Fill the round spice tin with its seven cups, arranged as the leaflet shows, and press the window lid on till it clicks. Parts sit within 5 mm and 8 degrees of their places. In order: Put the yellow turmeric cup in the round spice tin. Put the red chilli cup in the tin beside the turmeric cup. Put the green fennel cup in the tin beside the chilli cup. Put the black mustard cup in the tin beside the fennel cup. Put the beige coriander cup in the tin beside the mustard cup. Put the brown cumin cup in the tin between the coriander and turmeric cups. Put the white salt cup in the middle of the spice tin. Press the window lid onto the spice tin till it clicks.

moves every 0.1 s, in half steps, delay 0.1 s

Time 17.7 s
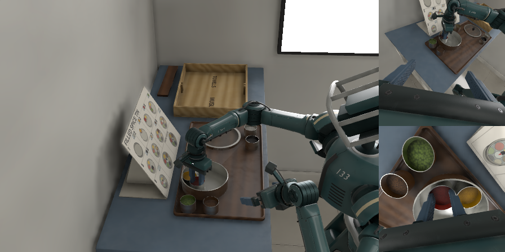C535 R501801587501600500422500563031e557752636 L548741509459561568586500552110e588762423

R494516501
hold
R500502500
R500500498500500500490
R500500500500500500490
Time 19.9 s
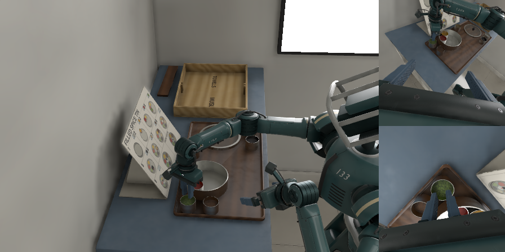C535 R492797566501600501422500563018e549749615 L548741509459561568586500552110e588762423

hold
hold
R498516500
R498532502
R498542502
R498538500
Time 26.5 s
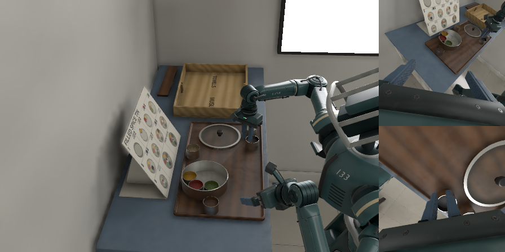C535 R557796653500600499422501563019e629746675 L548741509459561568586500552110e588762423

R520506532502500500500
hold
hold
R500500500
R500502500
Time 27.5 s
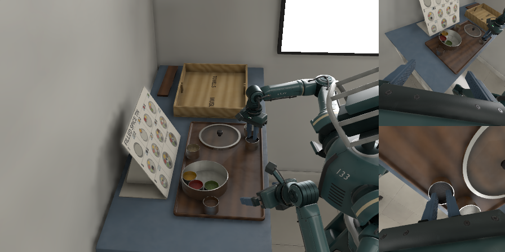C535 R562802660500600500422500563019e635746674 L548741509459561568586500552110e588762423

R500516500500502500516
hold
hold
hold
hold
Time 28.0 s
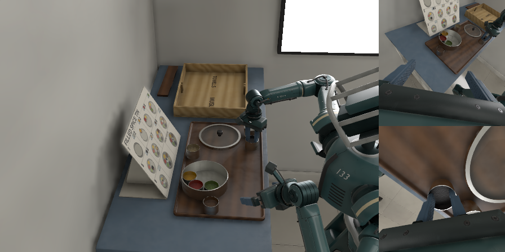C535 R562806660500600500423500564032e635746674 L548741509459561568586500552110e588762423

hold
R500474500
R500448498
R495422490
R488414479
R471434455
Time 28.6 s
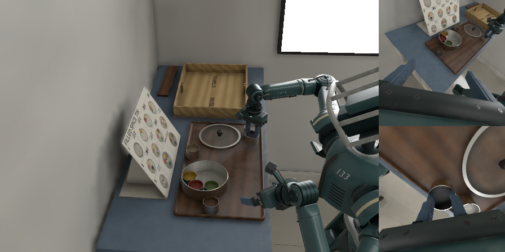C535 R562799660500600500423500564033e635746674 L548741509459561568586500552110e588762423

R454466430
R444490413
R442498412
R442500412498500500500
R442500412
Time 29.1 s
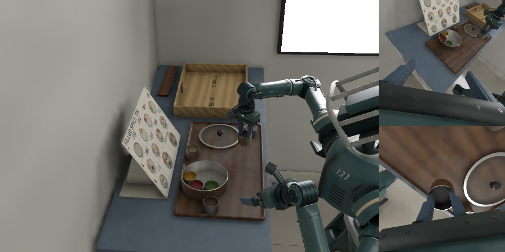C535 R551788642501600500423500564033e617747674 L548741509459561568586500552110e588762423

R442500412
R442500412e402502468 Le500500500
R442500412e403498462
R442500412
R444504411
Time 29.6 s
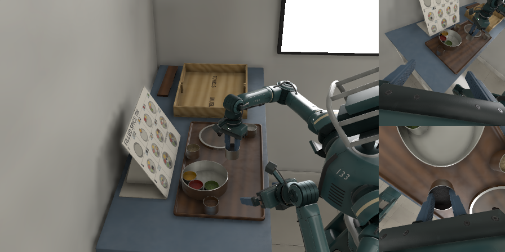C535 R537788622501600500423501564033e591749667 L548741509459561568586500552110e588762423

R447508417
R457512432
R469512451500498500500
R483508474
hold
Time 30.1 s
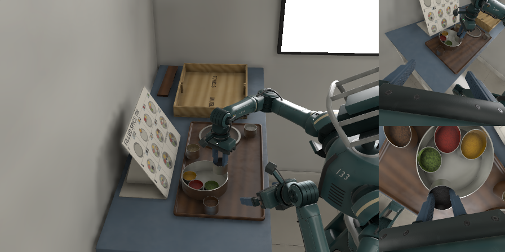C535 R524790601501600500423501563033e573750655 L548741509459561568586500552110e588762423

hold
hold
hold
R500504500
R500512500
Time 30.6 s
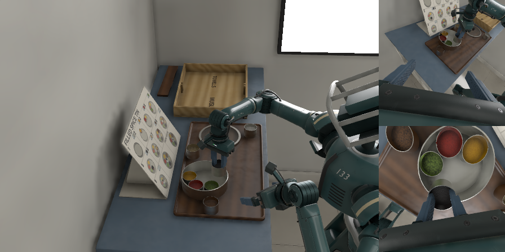C535 R523791600501600500422501563033e572750654 L548741509459561568586500552110e588762423

R500526500
R500540500
R504550498
R505552493
R505542491
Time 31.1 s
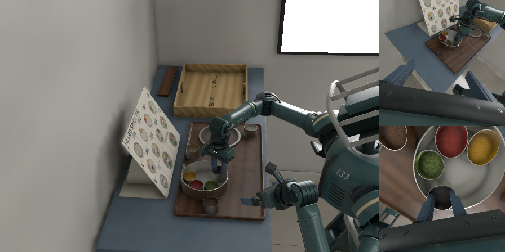C535 R523800599501600500422501563033e572753655 L548741509459561568586500552110e588762423

R505530491
R504518496
hold
R500502500
R500500500500502500490
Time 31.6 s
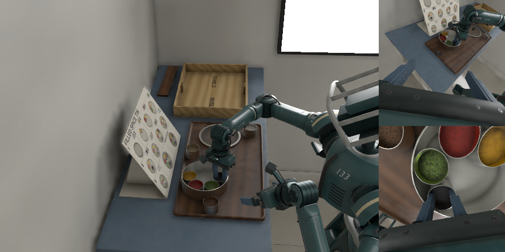C535 R524806598501600500422501563033e573756655 L548741509459561568586500552110e588762423

R500500500500502500490
R500500500500500500490
R500500500500500500495
hold
hold
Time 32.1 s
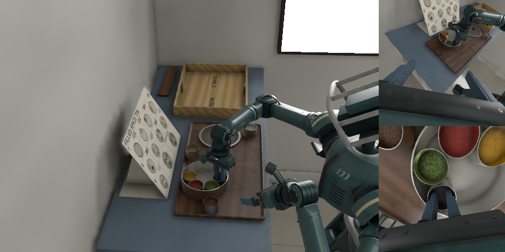C535 R524806598501600500423501564019e573756655 L548741509459561568586500552110e588762423

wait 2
R500476500
R498452504
R485442526
R472450553
R460470575e513482513
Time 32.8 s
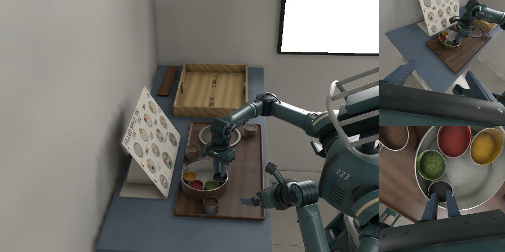C535 R523798600501600500423501563019e573753655 L548741508459561568586500552110e588762423

R453488586e513484513
R450500592
R450502592
R450502592
R449504590
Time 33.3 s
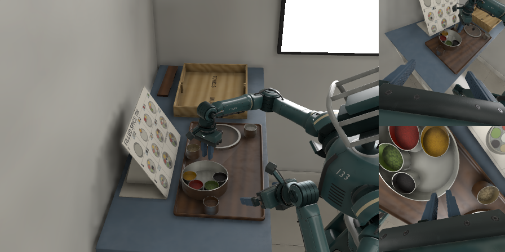C535 R511794621501600499423501564019e575750657 L548741509459561568586500552110e588762423

R451508590
R453512586
R461512571
R471510549
R485506526
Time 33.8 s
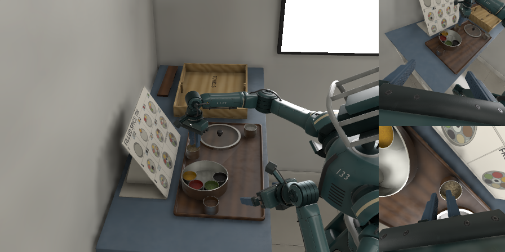C535 R499796643501600499423501564019e572750654 L548741509459561568586500552110e588762423

hold
hold
hold
R500516502
R498534504
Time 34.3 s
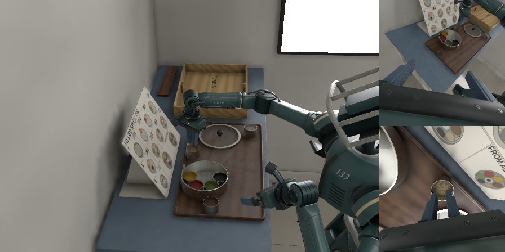C535 R497797646501600500423501564019e571750653 L548741509459561568586500552110e588762423

R498542504502498500500
R498538502
R500528500
R500516500500500500515
hold
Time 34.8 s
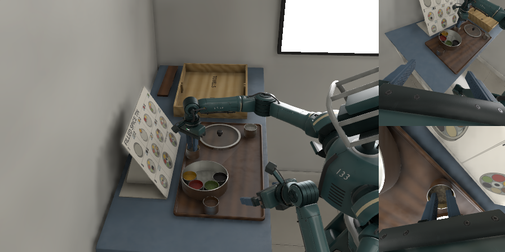C535 R496806647501600501422500563019e571754653 L548741509459561568586500552110e588762423

hold
hold
hold
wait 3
R500476500
R502448498
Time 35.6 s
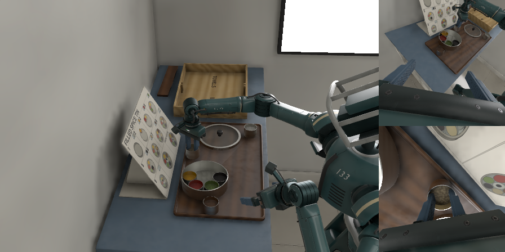C535 R496806647501600501422500563030e571754653 L548741509459561568586500552110e588762423

R505420491
R512412479
R525434451
R538466424
R547490409
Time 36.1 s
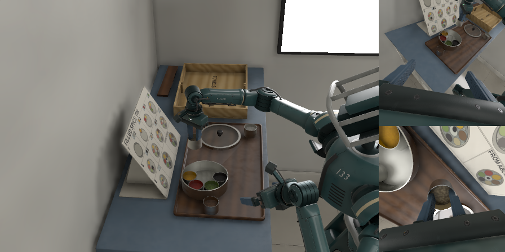C535 R500789640500600501422500563030e572748654 L548741509459561568586500552110e588762423

R548498406
R548504406
R547508411498502500500
R540512425e500500502
R528512445
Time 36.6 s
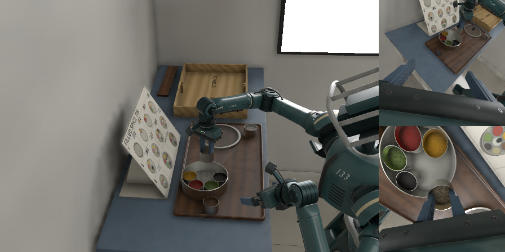C535 R513789617500600501423499563030e574750656 L548741509459561568586500552110e588762423

R515508470
hold
hold
hold
R500506498
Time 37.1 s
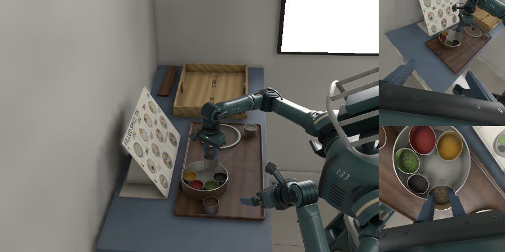C535 R515791612500600500423500564030e574750656 L548741509459561568586500552110e588762423

R502512498
R502528498
R502542500
R504552502
R508552501
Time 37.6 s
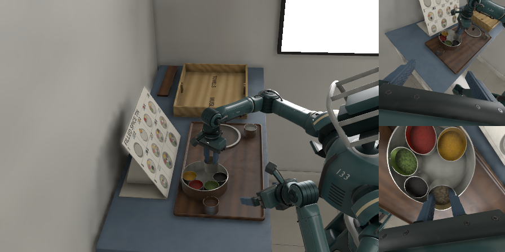C535 R516796611500600500423500563030e574751657 L548741509459561568586500552110e588762423

R510544501
R510530501
R506516501
R502508500
hold
